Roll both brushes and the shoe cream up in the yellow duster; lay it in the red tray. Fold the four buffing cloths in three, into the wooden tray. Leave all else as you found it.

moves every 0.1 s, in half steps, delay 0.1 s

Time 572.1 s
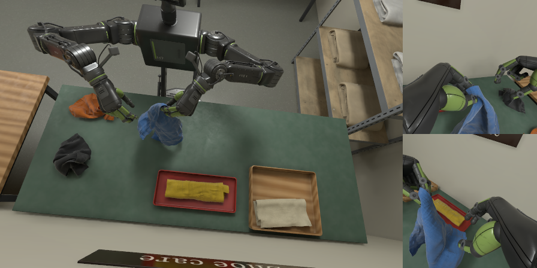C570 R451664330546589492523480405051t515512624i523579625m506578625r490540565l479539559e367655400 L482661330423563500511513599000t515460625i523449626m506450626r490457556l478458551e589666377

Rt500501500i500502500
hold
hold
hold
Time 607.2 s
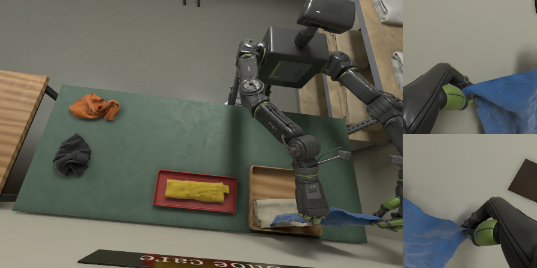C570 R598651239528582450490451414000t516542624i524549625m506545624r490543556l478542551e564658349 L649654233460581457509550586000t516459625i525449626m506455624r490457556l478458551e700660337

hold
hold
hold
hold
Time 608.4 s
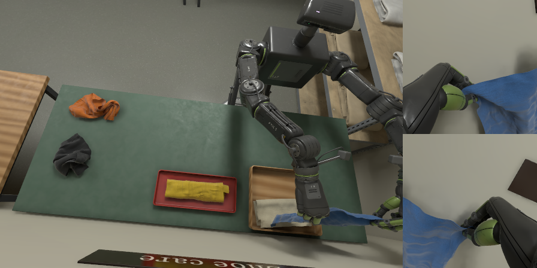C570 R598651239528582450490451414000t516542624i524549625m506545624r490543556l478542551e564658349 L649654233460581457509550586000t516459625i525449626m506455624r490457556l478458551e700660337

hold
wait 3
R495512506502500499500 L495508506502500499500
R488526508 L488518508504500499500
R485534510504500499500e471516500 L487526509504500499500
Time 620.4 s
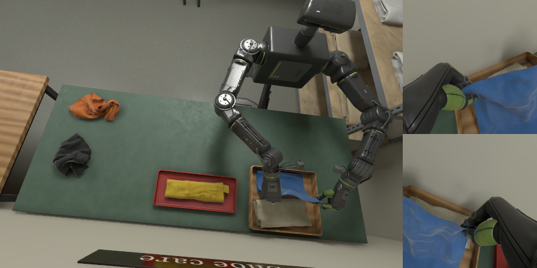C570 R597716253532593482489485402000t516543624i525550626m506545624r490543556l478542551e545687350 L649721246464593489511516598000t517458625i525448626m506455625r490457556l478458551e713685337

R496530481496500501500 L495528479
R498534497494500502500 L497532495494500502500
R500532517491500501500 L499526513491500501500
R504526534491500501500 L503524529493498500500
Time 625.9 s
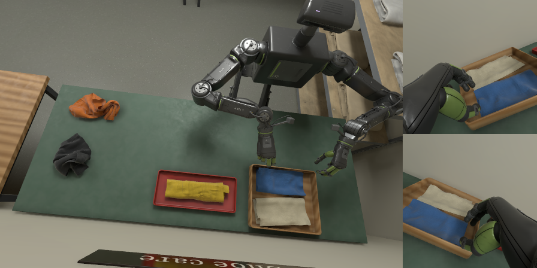C570 R598710297532592475489478403030t515524624i524569625m506569625r490540566l479539559e519690367 L658711287463591482510523597033t515477624i524429626m506429625r490460566l478461560e743686359

R496422491528500498500 L499420491527502496500
R498434490525500497500 L498432490524502496500
R498448490519500496500 L496448491520500498500
R497462492513500498500e518470487 L498464494514500500500e479474483
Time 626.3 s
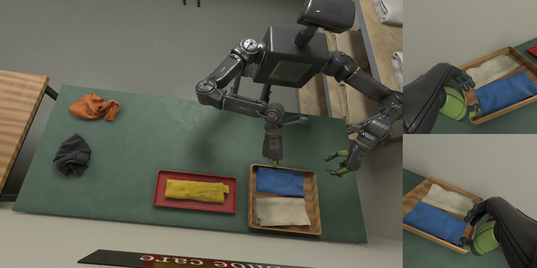C570 R598696295534594493489496401030t515524624i524569625m506569625r490540566l479539559e524680362 L658697285465594500511504599033t515477624i524429626m506429625r490460566l478461560e737677352

R499476496509500499500 L498476497509500499500
R500488500 L498488501504500499500
hold
hold
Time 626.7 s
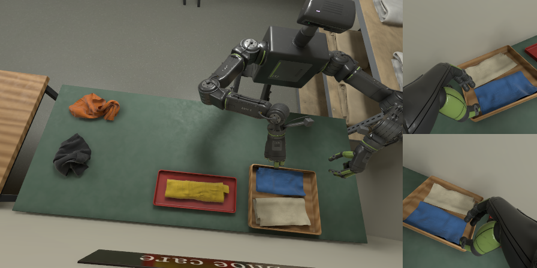C570 R598693294534594496489500401030t515524624i524569625m506569625r490540566l479539559e526677361 L657694285465594504511500599033t515477624i524429626m506429625r490460566l478461560e735675351

hold
hold
R499500503
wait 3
B500499500
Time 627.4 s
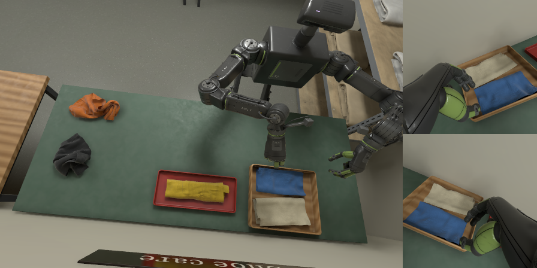C570 R598693294534594496489500401030t515524624i524569625m506569625r490540566l479539559e526678361 L657694285465594504511500599033t515477624i524429626m506429625r490460566l478461560e735675351

B499495500
R498498504 L498496501 B499489500
R495498506500500500500 B498483500
R492498503 B498477500
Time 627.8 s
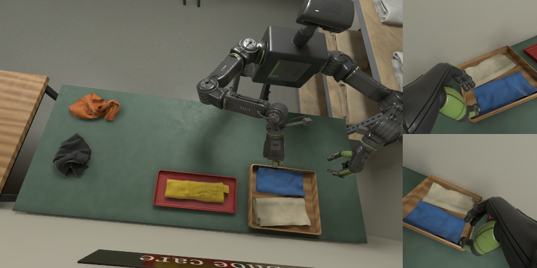C570 R594693296534594496489500401030t515524624i524569625m506569625r490540566l479539559e521678362 L654694285465593504511500599033t515477624i524429626m506429625r490460566l478461560e730675352

B497472500
B497468500
L499498503 B496463500
B495458500
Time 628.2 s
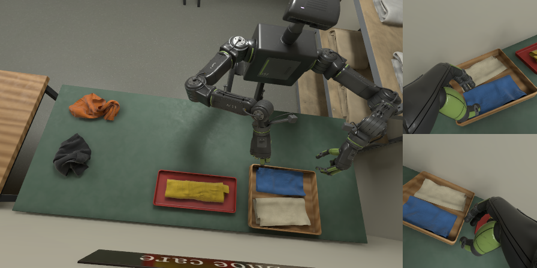C570 R580693298534594496489500401030t515524624i524569625m506569625r490540566l479539559e507677365 L640694288465594504511500599033t515477624i524429626m506429625r490460566l478461560e716675355

B495454500
B495450500
B494446500
B494442500
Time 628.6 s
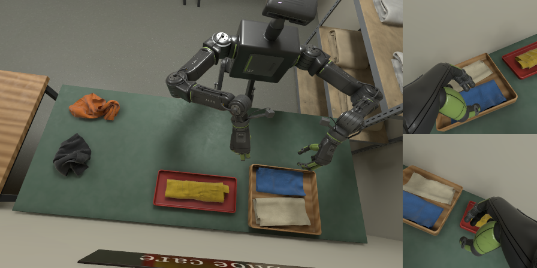C570 R558693303534594496489500401030t515524624i524569625m506569625r490540566l479539559e486677370 L618694293465594504511500599033t515477624i524429626m506429625r490460566l478461560e695675360

B494439500
B493437500
B493435500
B493434500
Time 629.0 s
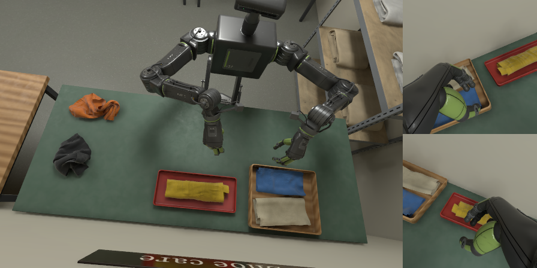C570 R530693309534594496489500401030t515524624i524569625m506569625r490540566l479539559e458677376 L590694299465594504511500599033t515477624i524429626m506429625r490460566l478461560e667675366

B493432501
B493432501
B493431500
B492431500
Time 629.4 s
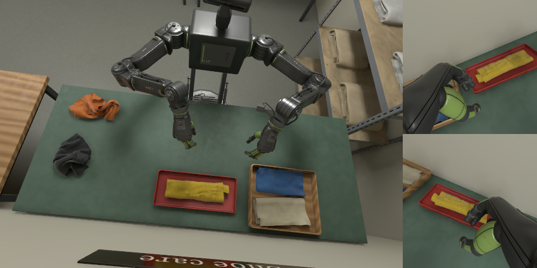C570 R501693315534594496489500401030t515524624i524569625m506569625r490540566l479539559e428677382 L560694305465594504511500599033t515477624i524429626m506429625r490460566l478461560e638675372

B492432500
B493432500
B493434500
B493436500
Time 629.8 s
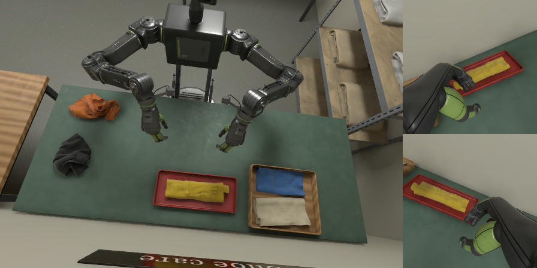C570 R471693322534594496489500401030t515524624i524569625m506569625r490540566l479539559e399677388 L531694312465594504511500599033t515477624i524429626m506429625r490460566l478461560e608675379

B494439500
B494442500
B494445500
R502498503 B494449500
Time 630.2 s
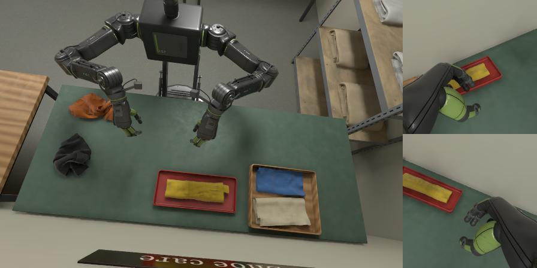C570 R445693327534594496489500401030t515524624i524569625m506569625r490540566l479539559e373677394 L505694317465594504511500599033t515477624i524429626m506429625r490460566l478461560e582675384

B495452500
B496458500
B496462500
B496467500
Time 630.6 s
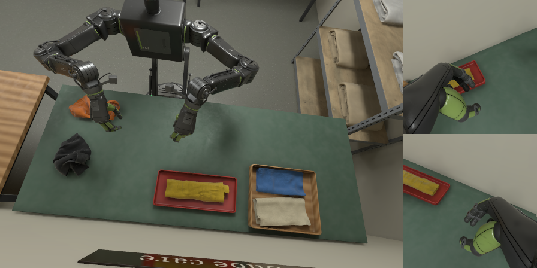C570 R426693332534594496489500401030t515524624i524569625m506569625r490540566l479539559e354677398 L485694322465594504511500599033t515477624i524429626m506429625r490460566l478461560e563675388

B497471501
B498477501
B498482500
B499488499
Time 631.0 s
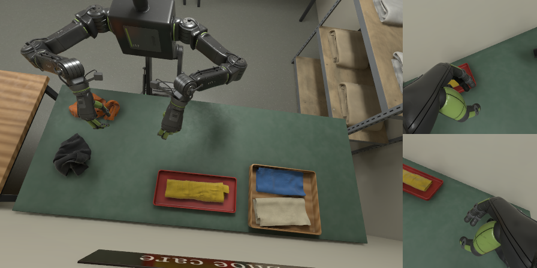C570 R415693334534594497489500401030t515524624i524569625m506569625r490540566l479539559e343677400 L475694324465594504511500599033t515477624i524429626m506429625r490460566l478461560e553675391

B499494500
hold
hold
hold
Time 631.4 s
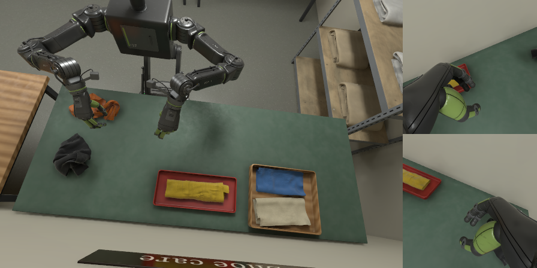C570 R415693334534594497489500401030t515524624i524569625m506569625r490540566l479539559e342677400 L474694324465594504511500599033t515477624i524429626m506429625r490460566l478461560e551675391

hold
hold
R486498512497494499500t500499500i500501500m500501500
R478498520496486501500
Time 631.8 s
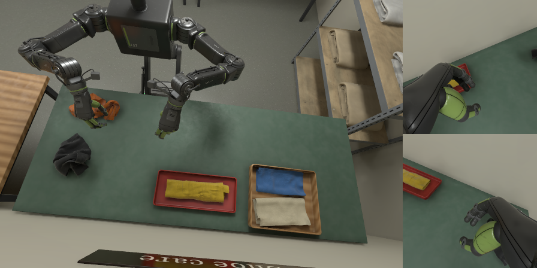C570 R414693335534594496491499400030t515524624i524569625m506569625r490540566l479539559e341678402 L474694324465594504511500599033t515477624i524429626m506429625r490460566l478461560e551675391

R468500527494482502500
R461500532492478503500
R455502536492474503500
R452504540492470503500
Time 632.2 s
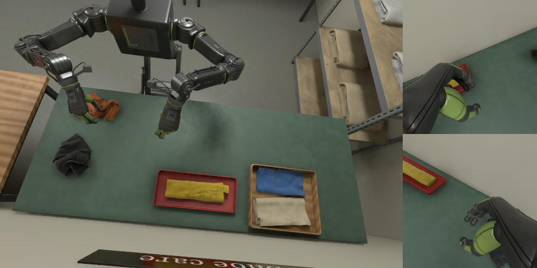C570 R405694341532595497507494400032t515523624i524570625m506570625r490540566l479539559e332681410 L474694324465594504511500599033t515477624i524429626m506429625r490460566l478461560e551675391

R452506540491470501500
R454506539491470501500
R457506540491470504500
R457508540491470504500
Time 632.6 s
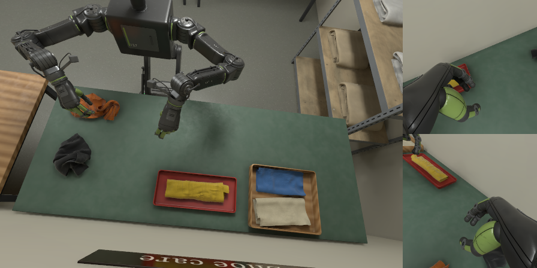C570 R395696350530595497530487405032t515523624i524570625m506570625r490540566l479539559e323685422 L474694324465594504511500599033t515477624i524429626m506429625r490460566l478461560e551675391

R458508541491470501500
R460508540491472501500
R459510538490472500500
R457512540489470498500
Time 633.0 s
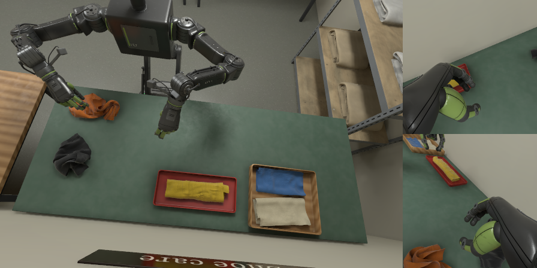C570 R385698358530595496550481416032t515523624i524570625m506570625r490540566l479539559e317688435 L474694324465594504511500599033t515477624i524429626m506429625r490460566l478461560e551675391

R458516541489470498500
R458518541489470498500
R458518541488472496500
R458520541488472496500
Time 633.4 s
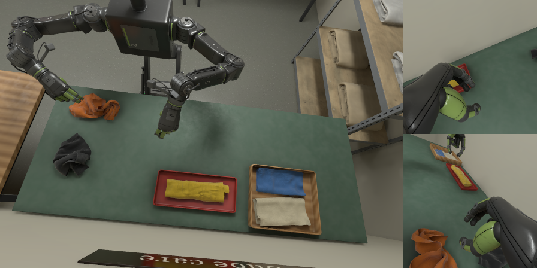C570 R376702367533594495567473431032t515523624i524570625m506570625r490540566l479539559e313689448 L474694324465594504511500599033t515477624i524429626m506429625r490460566l478461560e551675391

R462522541489470498500
R464524539489470498500
R467526537489470498500
R472526537489470498500
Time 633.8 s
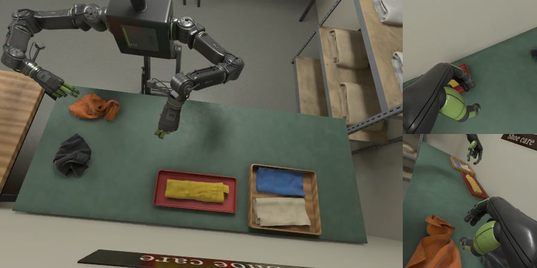C570 R368708375536593494580466450032t515523624i524570625m506570625r490540566l479539559e312688458 L474694324465594504511500599033t515477624i524429626m506429625r490460566l478461560e551675391

R476528536489472498500
R479528536489472495500
R482532534491470494500
R486536532493470493500
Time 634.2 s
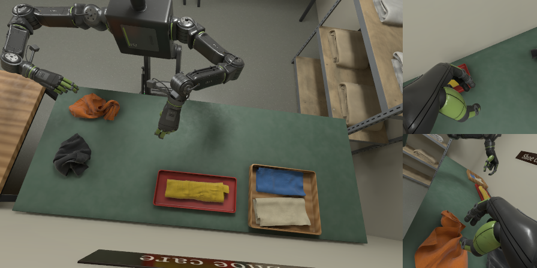C570 R362715383540591495587460471032t515523624i524570625m506570625r490540566l479539559e312687462 L474694324465594504511500599033t515477624i524429626m506429625r490460566l478461560e551675391

R489536530494472492500
R489536527494474492500
R492536523493478493500
R495532521494480495500
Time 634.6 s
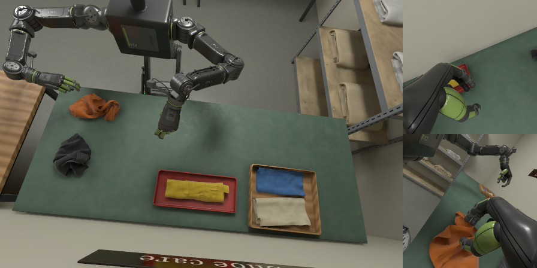C570 R360723388547589499588454491032t515523624i524570625m506570625r490540566l479539559e312689461 L474694324465594504511500599033t515477624i524429626m506429625r490460566l478461560e551675391

R498528518497482495500
R499524516497486495500
R498518511498488497500
R500514510499490498500
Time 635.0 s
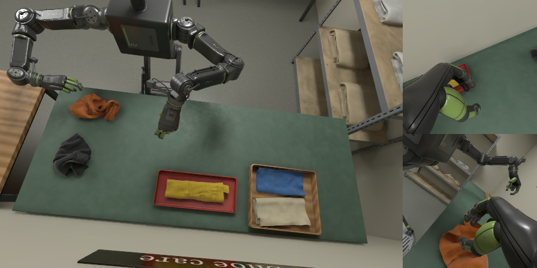C570 R359729392550587502587450503032t515523624i524570625m506570625r490540566l479539559e312691459 L474694324465594504511500599033t515477624i524429626m506429625r490460566l478461560e551675391

Re500500493
hold
R503496501498500501500
hold
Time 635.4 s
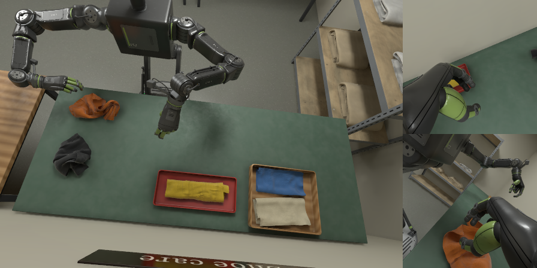C570 R359730392550587503586450505032t515523624i524570625m506570625r490540566l479539559e312691458 L474694324465594504511500599033t515477624i524429626m506429625r490460566l478461560e551675391

R504500502
R510506500499502503500
R516514499501502504500
R525520497500502507500
